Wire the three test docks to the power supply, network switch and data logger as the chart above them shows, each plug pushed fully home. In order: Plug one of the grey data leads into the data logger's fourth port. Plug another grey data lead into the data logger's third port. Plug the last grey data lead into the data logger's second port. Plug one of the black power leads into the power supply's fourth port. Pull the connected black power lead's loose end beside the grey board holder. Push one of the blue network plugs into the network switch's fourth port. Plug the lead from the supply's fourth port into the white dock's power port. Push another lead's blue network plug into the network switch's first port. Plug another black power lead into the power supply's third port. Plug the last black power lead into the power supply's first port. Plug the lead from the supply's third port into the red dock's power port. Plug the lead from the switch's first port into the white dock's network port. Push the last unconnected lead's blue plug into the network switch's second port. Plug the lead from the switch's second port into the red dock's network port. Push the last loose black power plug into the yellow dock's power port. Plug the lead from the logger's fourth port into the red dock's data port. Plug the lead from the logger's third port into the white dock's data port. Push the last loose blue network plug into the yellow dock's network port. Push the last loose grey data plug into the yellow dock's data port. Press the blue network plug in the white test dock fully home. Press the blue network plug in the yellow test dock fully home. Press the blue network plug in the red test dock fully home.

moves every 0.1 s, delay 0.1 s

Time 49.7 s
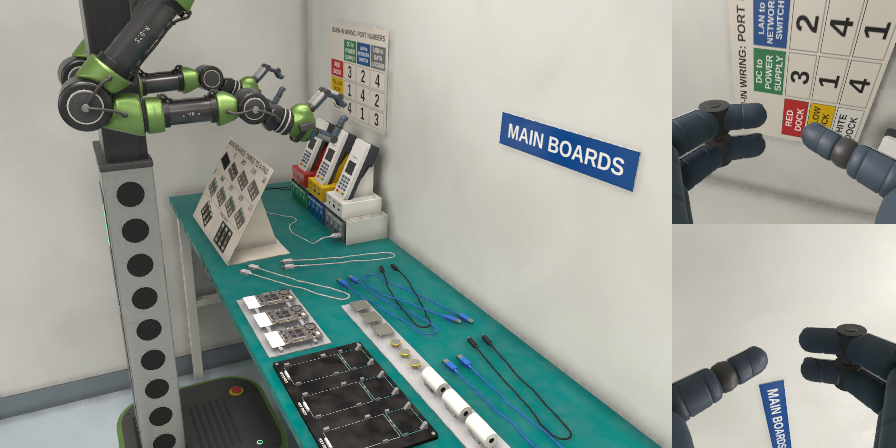C522 R504577611591481537482402493021t500480629i512518630m488518630e371562557 L457577719588481544517598509023t500520630i512480630m488481630e330564652

hold
hold
B500501500
B499508503
B497519507
B495533512
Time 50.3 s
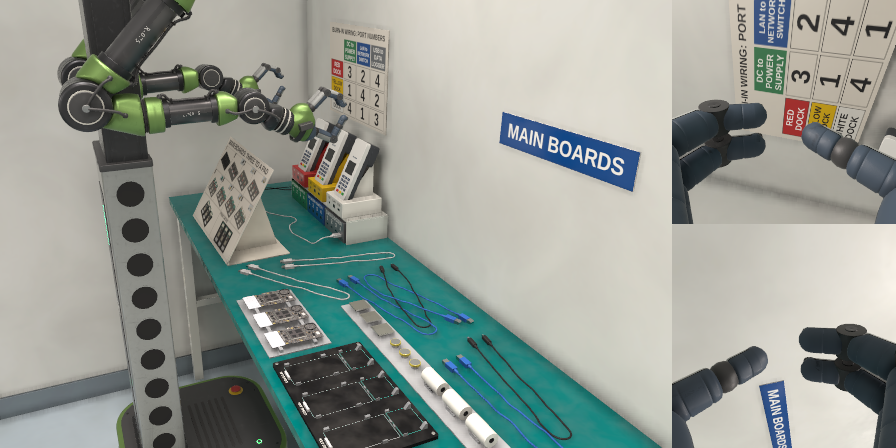C522 R504577613591481537482402492021t500480629i512518630m488518630e371563558 L456577720588481544517598509023t500520630i512480630m488481630e329564652

B493544515
B492554518
B491560521
B491563522
B490561522
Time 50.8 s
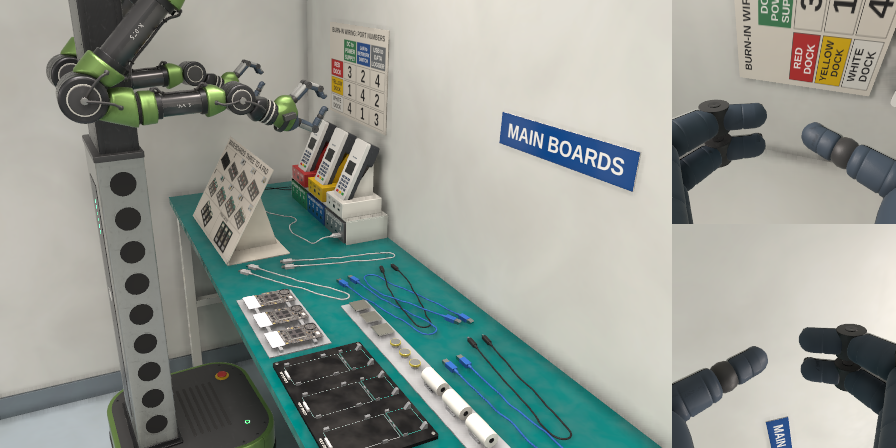C522 R489577642588481543483402492021t500480629i512518630m488518630e362563576 L435577746585481550516598509023t500520630i512480630m488481630e316564667

B491557520
B492550518
B494540514
B495528510
B498516506
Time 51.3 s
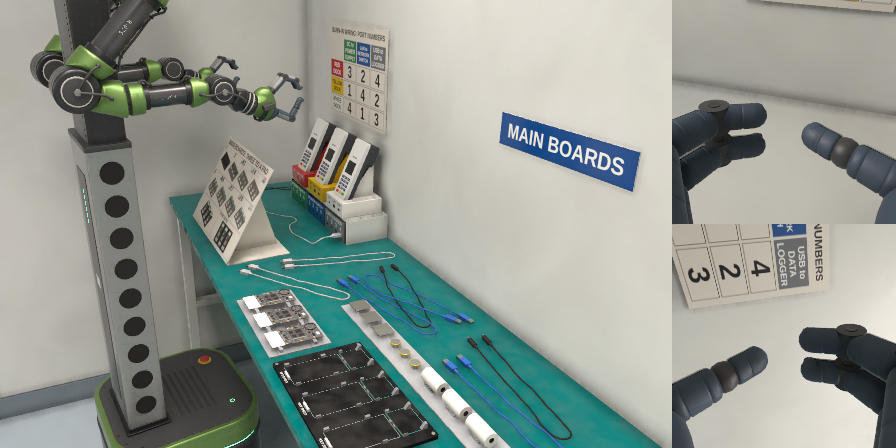C522 R473576670585481548483402491021t500480629i512518630m488518630e349563597 L412577771582481555516598510023t500520630i512480630m488481630e297564686

hold
hold
hold
hold
hold
